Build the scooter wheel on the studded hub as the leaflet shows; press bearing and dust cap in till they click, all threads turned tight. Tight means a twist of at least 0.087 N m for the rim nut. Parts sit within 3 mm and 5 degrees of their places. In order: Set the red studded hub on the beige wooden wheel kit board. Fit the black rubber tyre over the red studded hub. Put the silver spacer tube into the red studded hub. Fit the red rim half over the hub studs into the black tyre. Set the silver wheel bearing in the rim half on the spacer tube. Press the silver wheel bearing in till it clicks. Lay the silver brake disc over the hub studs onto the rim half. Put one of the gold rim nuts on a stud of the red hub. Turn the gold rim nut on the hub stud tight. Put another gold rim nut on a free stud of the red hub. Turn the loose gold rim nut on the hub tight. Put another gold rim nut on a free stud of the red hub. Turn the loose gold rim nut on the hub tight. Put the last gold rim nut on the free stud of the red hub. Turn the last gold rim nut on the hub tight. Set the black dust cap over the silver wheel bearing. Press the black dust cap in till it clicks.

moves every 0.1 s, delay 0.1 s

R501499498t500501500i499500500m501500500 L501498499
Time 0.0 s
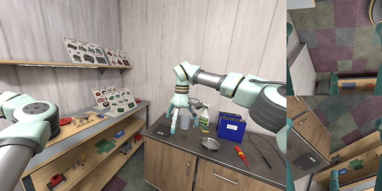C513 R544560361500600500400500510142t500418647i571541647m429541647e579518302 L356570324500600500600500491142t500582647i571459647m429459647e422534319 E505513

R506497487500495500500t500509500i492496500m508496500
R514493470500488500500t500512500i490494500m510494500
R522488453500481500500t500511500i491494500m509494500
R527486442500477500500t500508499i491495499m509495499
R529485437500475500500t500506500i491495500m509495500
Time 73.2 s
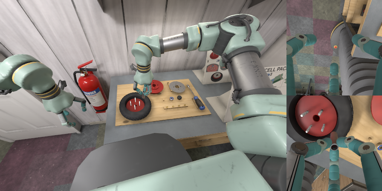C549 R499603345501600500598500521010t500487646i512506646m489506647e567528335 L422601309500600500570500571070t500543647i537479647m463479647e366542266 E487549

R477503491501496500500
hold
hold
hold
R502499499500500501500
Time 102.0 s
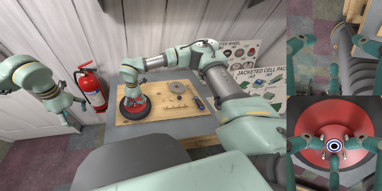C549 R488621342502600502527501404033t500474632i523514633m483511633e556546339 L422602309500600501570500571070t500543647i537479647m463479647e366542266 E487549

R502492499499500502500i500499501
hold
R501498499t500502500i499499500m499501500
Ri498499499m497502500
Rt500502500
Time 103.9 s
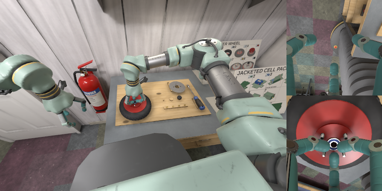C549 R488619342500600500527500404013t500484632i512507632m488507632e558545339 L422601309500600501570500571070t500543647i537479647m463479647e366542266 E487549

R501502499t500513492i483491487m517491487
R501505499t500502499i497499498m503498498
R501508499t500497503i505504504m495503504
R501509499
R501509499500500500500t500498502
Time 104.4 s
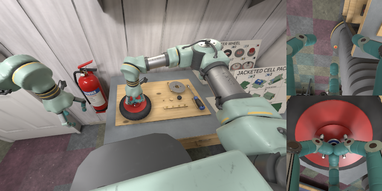C549 R488620342500600500527500404003t500489630i508504630m492504630e557546339 L422601309500600501570500571070t500543647i537479647m463479647e366542266 E487549

R502510499t500499502
R503511500t500499502
R503514500i502500502
R503517500m498501502
R503519499t500498503i503500503
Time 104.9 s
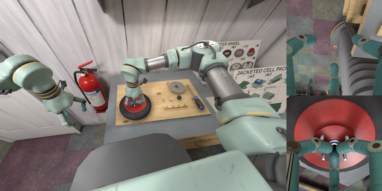C549 R488621342499600501527501404008t500488631i510507631m490506631e557547340 L422601309500600501570500571070t500543647i537479647m463479647e366542267 E487549

Ri503500504m498501503
R503518499t500499502i500499502m500499501
Rt500503499i496497498m505497498
Rt500506497i492494495m509494495
Rt500508496i490493493m511493493
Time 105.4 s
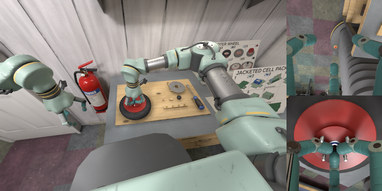C549 R487622343499600501527502404004t500490628i508507628m492505628e557548340 L422602310500600501570500571070t500543647i537479647m463479647e366543268 E487549

Ri490493495
R504513498t500505499i491493496m508496496
R504504498t500501501i497496499m504498499
R504494498t500495504i504501504m496503504
R503484498t500490506i510504506m490506506
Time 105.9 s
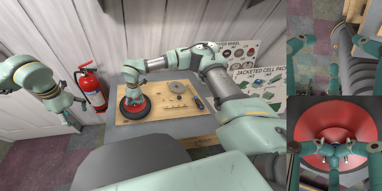C549 R488623343499600501527501404000t500491627i506505626m494503626e557548340 L422602310500600501570500571070t500543647i537479647m463479647e366543267 E487549

R503474499t500489506i511505507
R502466499t500490505i511504505m492505504
R502464498i506502502
R502473497t500499500i501500500
R501483498t500502499
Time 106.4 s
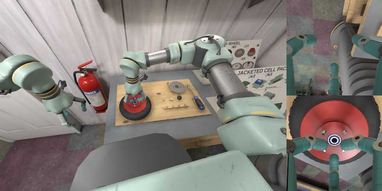C549 R488613342500600500527500404024t500479634i518510633m484509633e558542338 L422601309500600501570500571070t500543647i537479647m463479647e366542266 E487549

Rt500502499
hold
Ri499500500
hold
R504498501t500496500i503502500m496502500
R518497509t500487501i511506500m489506500
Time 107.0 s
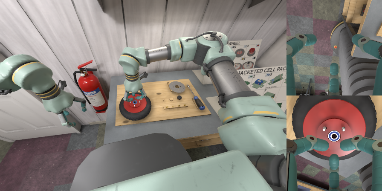C549 R488611342500600500527500404023t500481633i517510633m483510633e558540338 L422601309500600500570500571070t500543647i537479647m463479647e366542266 E487549

R536496520500499500500t500485505i518510509m483510509
R552496530t500478513i522513514m478513514
R562497535500498500500t500475512i524514512m476514512
R566498537t500470507i523514505m476514505
R567498537500498500500t500473502i521512501m479513501
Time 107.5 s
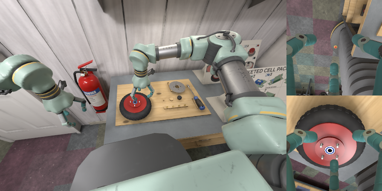C549 R500610349500600500528500404077t500455645i541524646m459523646e569539337 L422601309500600501570500571070t500543647i537479647m463479647e366542266 E487549

R567498537
R567499538500498500500
R567499538
R567499538500498499500m499500500
R568499538
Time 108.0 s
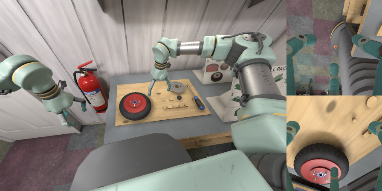C549 R525610363499600500530500405126t500428647i561535647m438536647e587538331 L422601309500600501570500571070t500543647i537479647m463479647e366542266 E487549

R567499538500498499500
R567499538
R566499537501498500500
R563503535
R556508530501498500500
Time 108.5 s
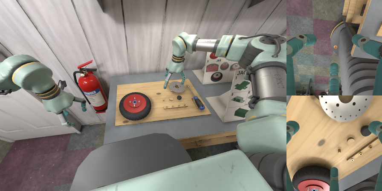C549 R550610378500600499532499405127t500428647i562535647m438536647e597539327 L422601309500600501570500571070t500543647i537479647m463479647e366542266 E487549

R541522522
R525532513500498500500
R512529506
R505519501
hold
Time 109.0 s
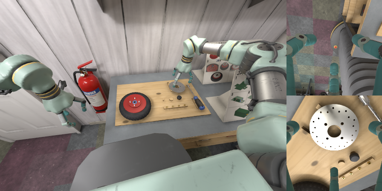C549 R565618387500600499534499406127t500428647i562535647m438536647e599544326 L422601309500600501570500571070t500543647i537479647m463479647e366542266 E487549

hold
hold
hold
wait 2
R499498499
R498498499
